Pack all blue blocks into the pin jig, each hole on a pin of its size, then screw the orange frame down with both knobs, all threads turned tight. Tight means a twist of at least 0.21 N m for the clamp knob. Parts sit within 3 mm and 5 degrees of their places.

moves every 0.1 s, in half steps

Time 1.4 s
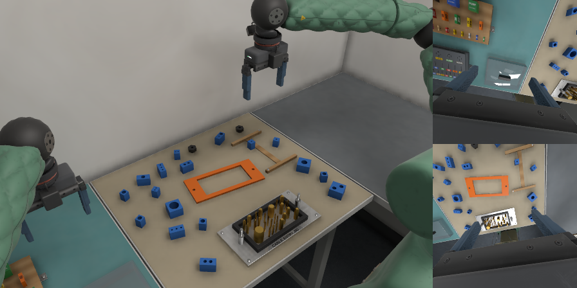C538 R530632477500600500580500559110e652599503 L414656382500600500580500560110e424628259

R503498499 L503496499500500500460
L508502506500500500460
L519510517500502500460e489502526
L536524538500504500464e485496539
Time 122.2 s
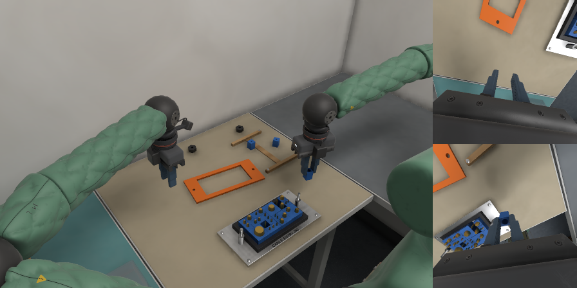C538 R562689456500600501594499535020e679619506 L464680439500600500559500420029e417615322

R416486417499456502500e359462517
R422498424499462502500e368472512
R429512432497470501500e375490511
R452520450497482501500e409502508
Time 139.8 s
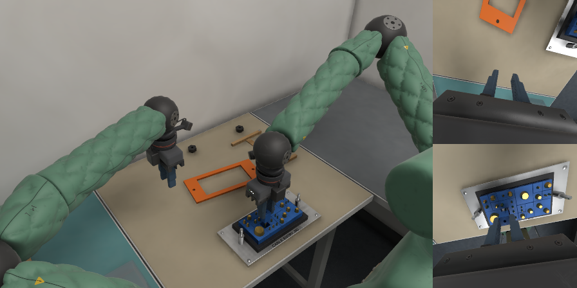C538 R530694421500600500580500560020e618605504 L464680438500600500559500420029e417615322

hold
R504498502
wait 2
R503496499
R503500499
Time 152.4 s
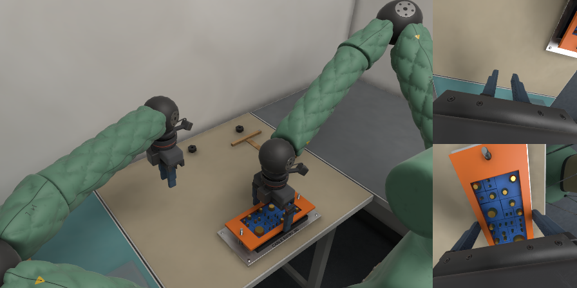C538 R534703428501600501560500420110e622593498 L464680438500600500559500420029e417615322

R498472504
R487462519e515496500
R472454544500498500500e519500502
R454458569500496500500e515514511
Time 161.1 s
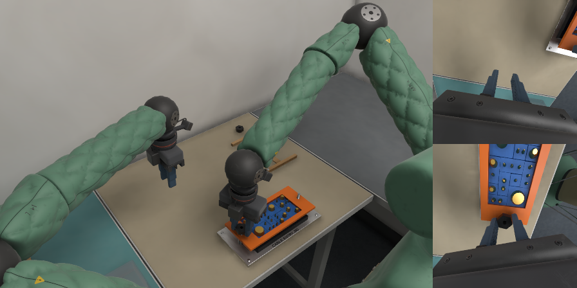C538 R513700412500600500584500445041e596592490 L464680438500600500559500420029e417615322

hold
R502486501
R501472503
R504450517499498502500e530492507
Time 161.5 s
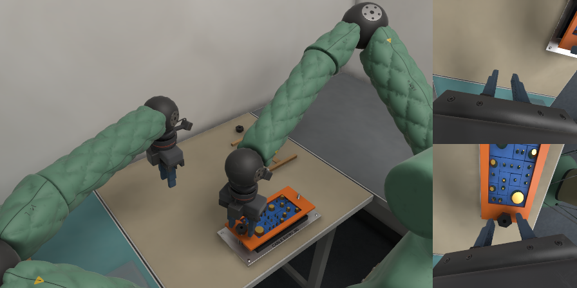C538 R513698412500600500584500445046e597591490 L464680438500600500559500420029e417615322

R505426537499496502500e553490513
R506416566500490500500e572502525
R506428596500484500500e579520535
R507446619500480500500e578532541
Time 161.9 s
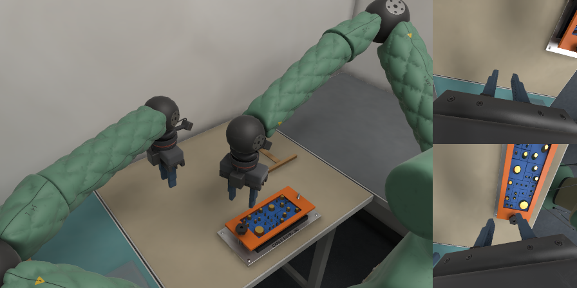C538 R514682426499600500588501452046e613590494 L464680438500600500559500420029e417615322

R507462630500478500500e573542543
R508480630500476500500e564548539
R508492632501476498500e555552535
R508498632503476499500e547552532
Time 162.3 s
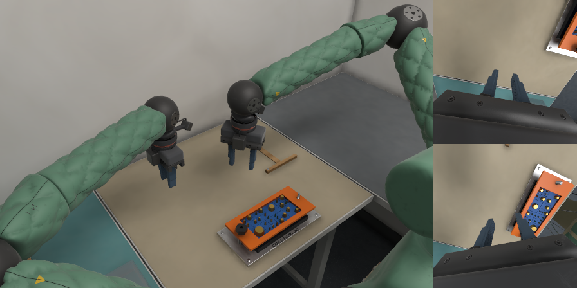C538 R515677455500600499595500468046e630599503 L464680438500600500559500420029e417615322

R507504634502474501500e542552529
R508510630502474501500e534552526
R508516630502474501500e524552524
R508522630500474500500e519550521
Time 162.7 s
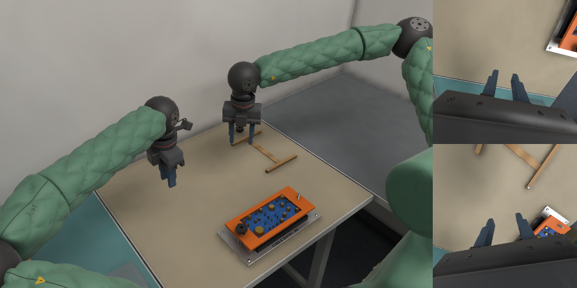C538 R516678481500600499599500485046e640609508 L464680438500600500559500420029e417615322

R507524630502474501500e511548520
R507530630502476501500e505550519
R505534627502476501500e497546516
R508540626502478501500e493548516
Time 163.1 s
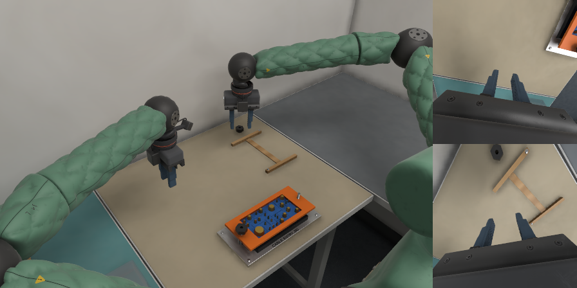C538 R518686513500600499600500506046e644618512 L464680438500600500559500420029e417615322

R506546625502480501500e486550516
R505554613502482501500e480550515
R504562600502486501500e474550515
R502556571502492501500e473544512
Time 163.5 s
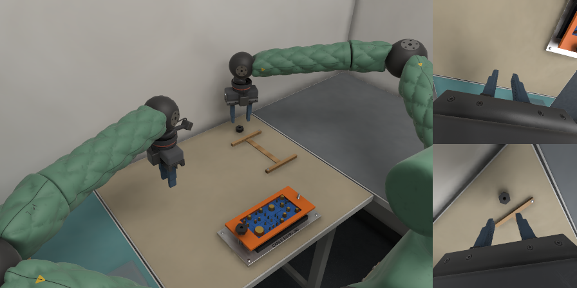C538 R519696536500600499598500519046e643628515 L464680438500600500559500420029e417615321

R501544538e474534508
R499524513e481520505
R498506499
R500498496
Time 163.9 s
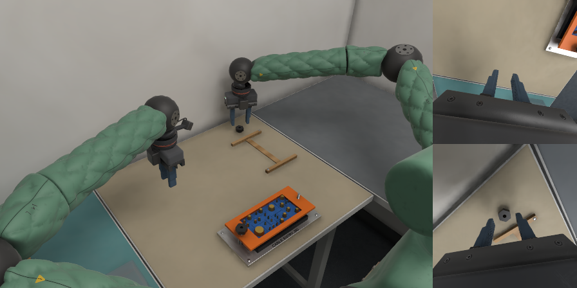C538 R519705544500600499598500521046e642631515 L464680439500600500559500420029e417615321

hold
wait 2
R501498498
hold
R500496496
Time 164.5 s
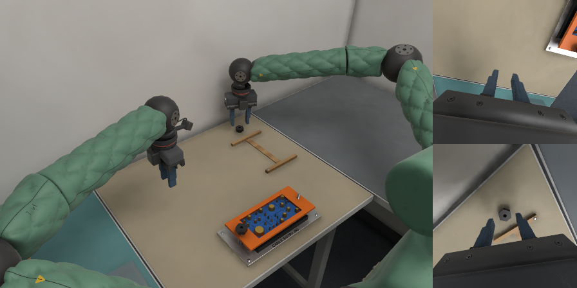C538 R519705544500600500598500521046e642631515 L464680438500600500559500420029e417615321

hold
R501496498
hold
R503500499
R503518499
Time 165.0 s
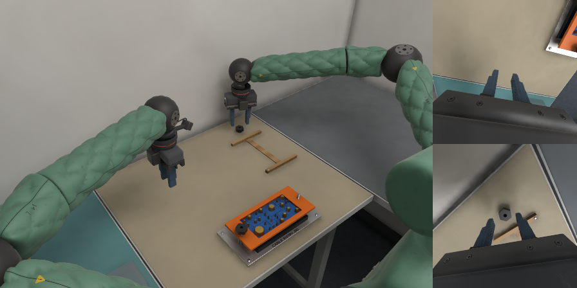C538 R519706544500600500598501521046e642631515 L464680438500600500559500420029e417615321

R501534498
R501534498
R500522500
R503510499
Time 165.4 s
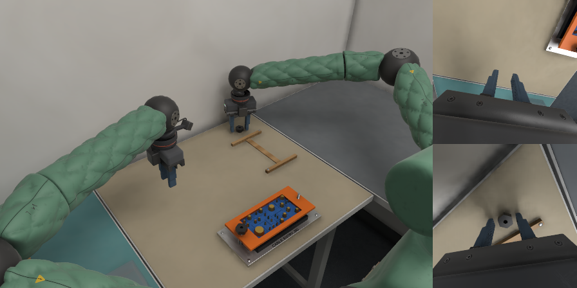C538 R519713544500600500598500521046e641635516 L464680439500600500559500420029e417615321

hold
hold
hold
R500496500500500500460 L501498498501500498515
R500498500500500500460
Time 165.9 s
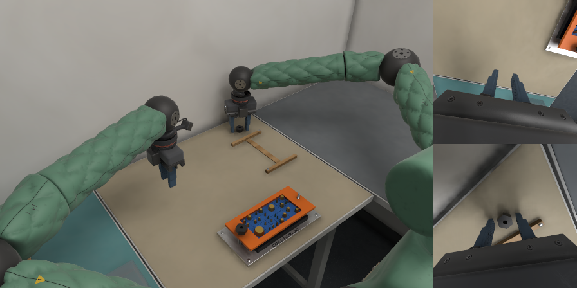C538 R519713544500600500598500521046e641635516 L464680438500600500559500420029e417615321

R501498498500500500460
R503496499500500500470 L503496499
R503494497
R502482495
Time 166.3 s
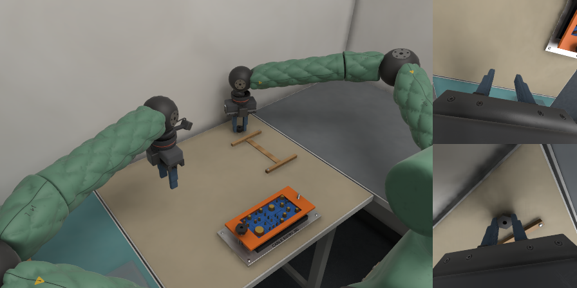C538 R519713544500600499598500521027e641635516 L464680438501600500559500420044e417615321

R505468489500498500500 L503498497501498503500
R514448467500490500500e504480495 L512500492501486503500
R524434441500480500500e518472493 L526502485500470500500
R533436414500468500500e529476493 L546502474500448500500
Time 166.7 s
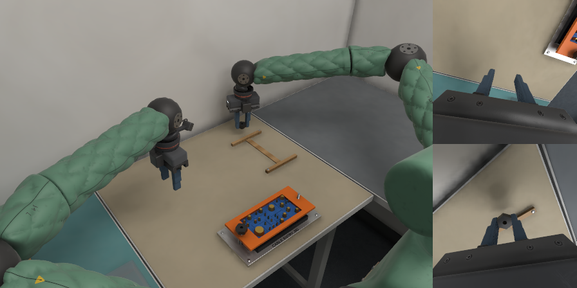C538 R522703537500600500596500528027e646630515 L467680437500600500568500427044e417614321

R541446396500456500500e537484495 L558504468500426500500
R545460389500448500500e537490495 L560506467500416500500
R547470383498444499500e535496496 L558506468501412498500e512474507
R547476379498442499500e530500496 L555506469501410498500e514472508
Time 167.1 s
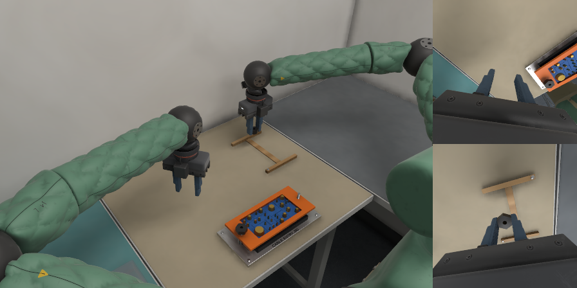C538 R531694513499600501579500561027e657625513 L479682430500600500598500479044e420608320

R545478378498440499500e526500496 L552504471500412500500e515470511
R546484380498440499500e519500497 L551504472500414500500e516470514
R546488380498440499500e514500497 L550504472501414498500e517468512
R547492379498440499500e509500500 L552504471501412498500e519466513
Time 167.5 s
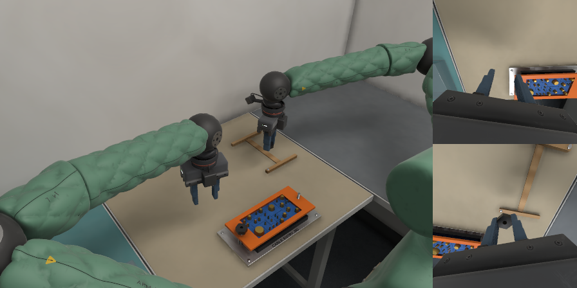C538 R539690490499600500549500587027e664624511 L489683425499600500593501536044e424600321

R547494379498444499500e503502499 L553506469500412500500e521464518
R546496376498446499500e496500500 L556506468498410499500e526460520
R545500378498450499500e488498501 L558508468501412498500e528458521
R544502386500460500500e481496503 L560512467500414500500e531456524
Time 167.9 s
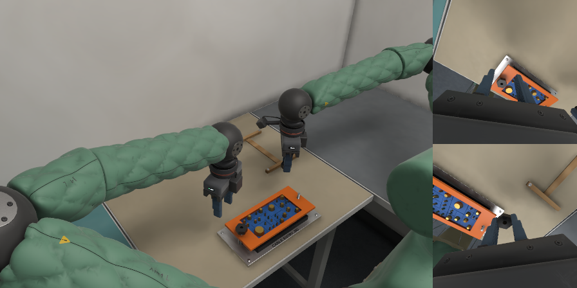C538 R549690464500600500510500600027e665623511 L501685418499600500551500586044e430590323

R537504401500472500500e479496502 L561518466500420500500e533456530
R526506431498486499500e479500504 L546520474501452498500e521476527
R514508458e483504504 L526518485501482498500
R504510480e489508504 L510516491
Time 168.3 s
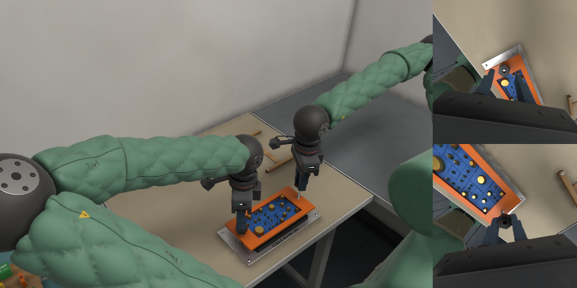C538 R556691446500600500492500600027e662621511 L512689412499600500507500600044e435583327

R501510492e494510504 L502512496
R502508496 L501506498
R501506498 L501504498
R501504498 L501504498
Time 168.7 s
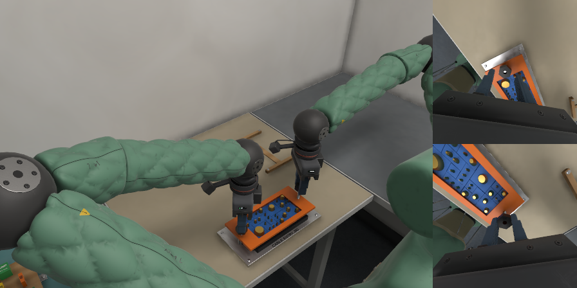C538 R557694444500600500492500600027e661622511 L513692412500600500506500600044e435584329

R501504498 L501504498
L501502498
R499500497 L501500498
hold
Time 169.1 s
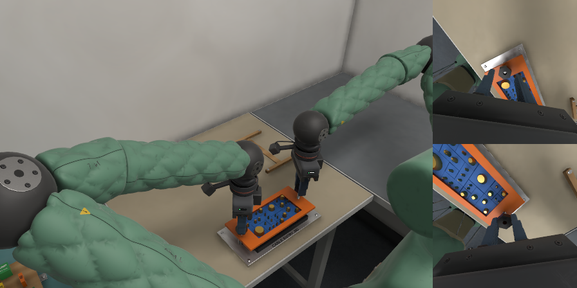C538 R557695444500600500492500600027e661623511 L513693412500600500506500600044e435584329

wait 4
L503498499
hold
hold
hold
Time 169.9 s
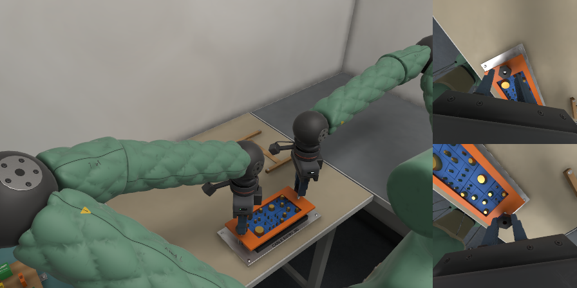C538 R556695444500600500492500600027e661623511 L513693412500600500506500600044e435584329

R501502498 L501502498
R501504498501500498500 L503508499
R501506498 L503512499
R499508497 L501514498
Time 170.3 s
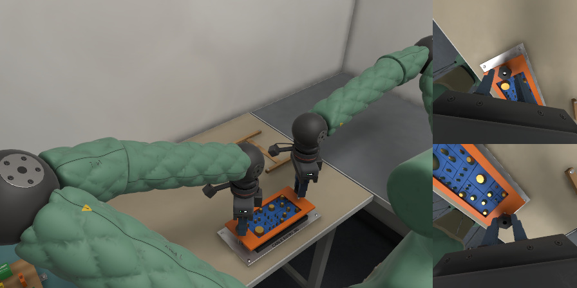C538 R557696444501600500492500600027e660623512 L513695412500600500506500600044e435585331

R501512498 L501516498
R501512498 L501514498
R501512498 L501510498
R501510498 L501506498
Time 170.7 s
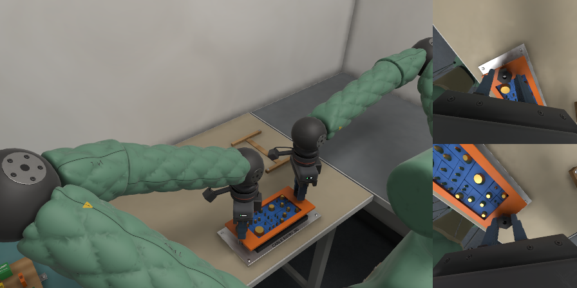C538 R557700444501600500492500600027e659625512 L513699412500600500506500600044e434586333

L501502498
hold
hold
L501498498500498500460
L501498498500498500460
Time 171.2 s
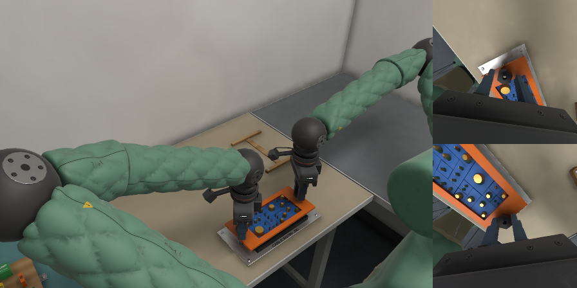C538 R557700444501600500492500600027e659625513 L513699412500600500506500600044e434586333

L501498498500500500460
L501498498500500500472
R501502498500504500500 L501498498500504500500
R501502498500528500500e496494500 L501498498500528500500e491512505
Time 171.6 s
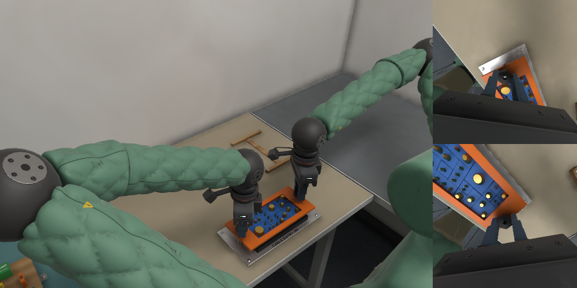C538 R557700444501600500493500600027e659625513 L513699412500600500506500600027e434586333

R501502498500558500500 L501500498500556500500
R501502498500584500500e497488497 L501500498500582500500e477536507
R499502497500602500500 L501500498500598500500
R499502497500610500500e495484496 L500500500500606500500e473544506
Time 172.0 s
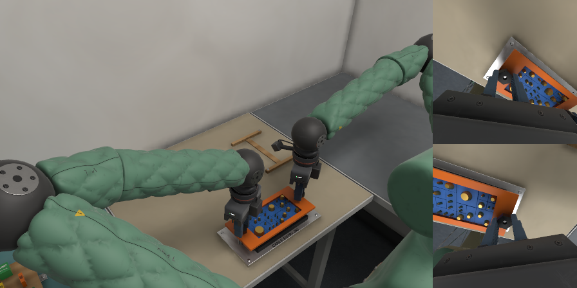C538 R556700444501600500540500592027e659622511 L513699412500600500551500586027e430592334

R501502498500614500500 L500500500500610500500
R501502498500610500500e496482494 L502500501500608500500e479542508
R501502498500610500500 L502500501500608500500
R501502498500612500500e494480493 L502500501500608500500e482540507
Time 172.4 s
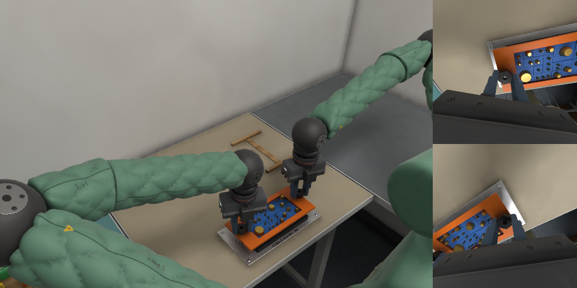C538 R556700444500600499595500531027e660617510 L513699412500600500598500521027e425601334

R501502498500614500500 L502500501500608500500
R501502498500614500500e492478492 L503500499500610500500e484536506
R501502498500612500500 L504500500500608500500
R501502498500614500500e491476490 L504500500500610500500e485534509
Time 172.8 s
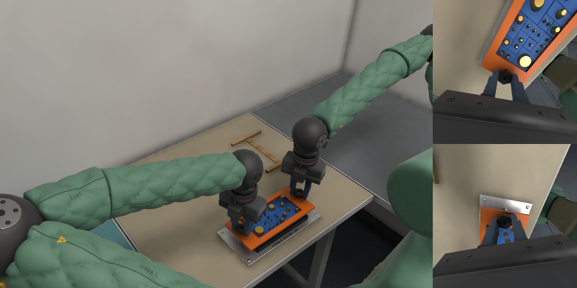C538 R556700444499600499587500450027e660611507 L513700412500600500582500443027e422607334

R501502498500614500500 L504500500500610500500
R501502498500614500500e490474489 L504500500500610500500e486534507
R501502498500610500500 L504500500500608500500
R501502498500610500500e490472489 L505500498500608500500e488532508
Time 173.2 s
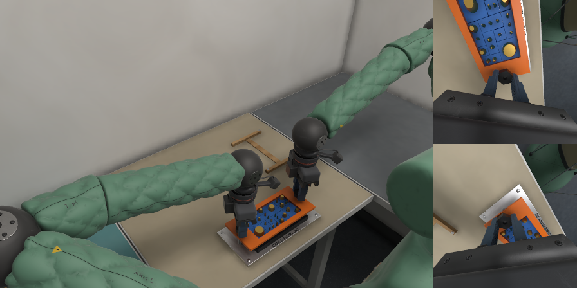C538 R556700444499600500509500400027e659604505 L513700412500600500504500400027e419614334

R501502498500614500500 L505500498500610500500
R501502498500614500500e486470487 L503500497500610500500e490530507
R501502498500612500500 L503500497500610500500
R501502498500614500500e485468485 L503500497500610500500e492528508
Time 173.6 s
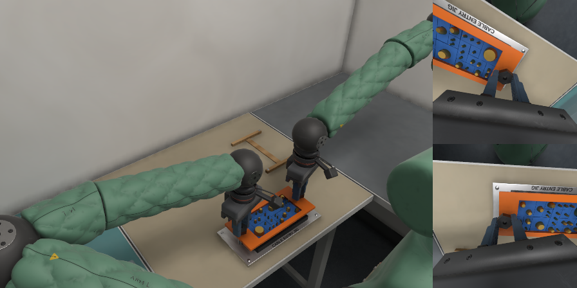C538 R556700444500600501431500428027e658597501 L513700412500600500429500430027e417620335

R501502498500610500500 L503500497500606500500
R501502498500612500500e482466481 L503500497500610500500e492528508
R501502498500614500500 L503500497500610500500
R502502496500614500500e482462477 L502500496500610500500e493528506
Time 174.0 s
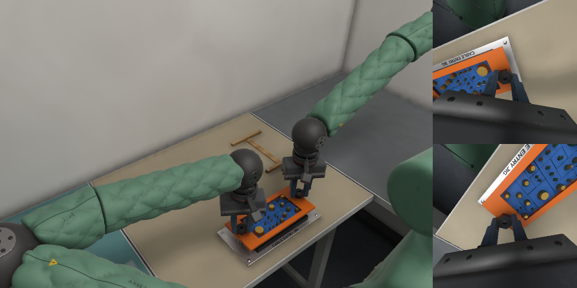C538 R556700444500600501400500503027e656588496 L513700412500600500400500504027e416625336

R501502498500594500500 L502500496500592500500
R501502498500576500500 L502500496500574500500
R501502498500544500500 L502500496500542500500e498512504
hold
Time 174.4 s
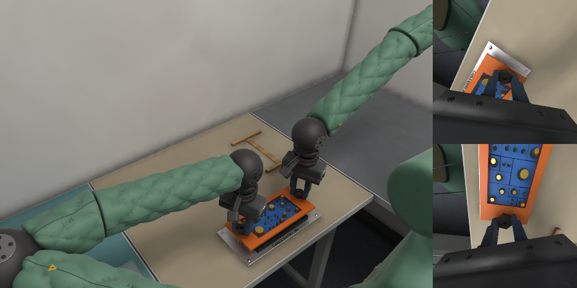C538 R556700444500600501416500554027e654582492 L513700412500600500415500553027e415628336

hold
R501502498500502500513 L502500496500500500513
hold
R501502498500500500500
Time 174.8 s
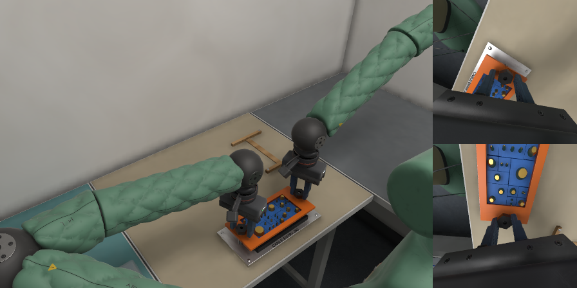C538 R556700444501600501418500557027e654582492 L513700412500600500417500555040e415627336

hold
hold
hold
hold
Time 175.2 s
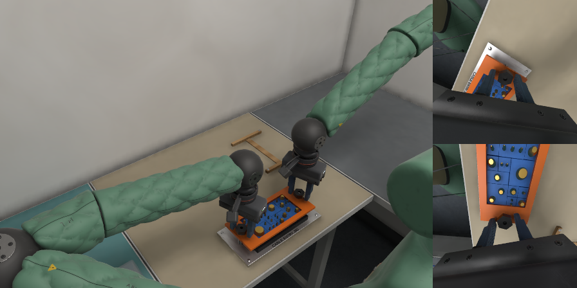C538 R556700444501600501418500557039e654582492 L513700412500600500417500555040e415627336

hold
R501498498500494500500 L501496498500496500500
R501498498500460500500e496518514 L501498498500460500500
R501498498500420500500 L501498498500418500500
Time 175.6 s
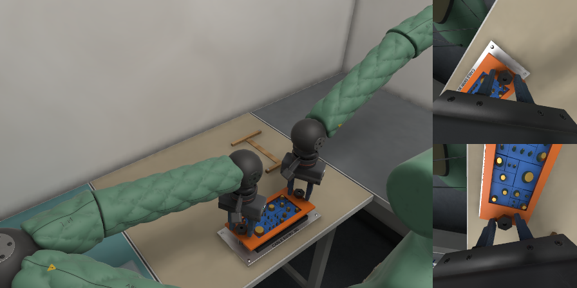C538 R556700444501600501407501538040e654584493 L513700412500600500407500536040e415627336

R501498498499396502500e506544531 L503498499500396500500e505484502
R503498499500390500500 L503498499500392500500
R501498498500390500500 L503498499500390500500e506480501
R501498498500390500500e506546527 L501498498500390500500
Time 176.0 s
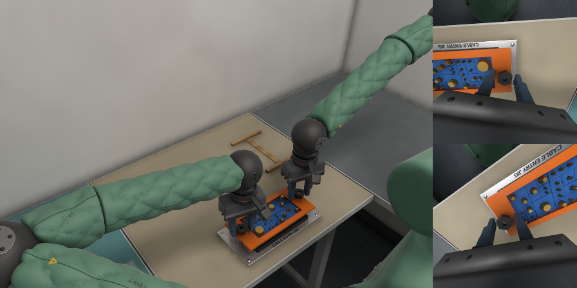C538 R556701444500600500409500458040e656592499 L513700412501600500410501457040e416622335

R501498498499390502500e506542522 L501496498500390500500
R501498498499388502500 L501498498500386500500
R501498498500388500500e502542521 L503498499500388500500e507480503
R501498498500390500500 L503498499500392500500
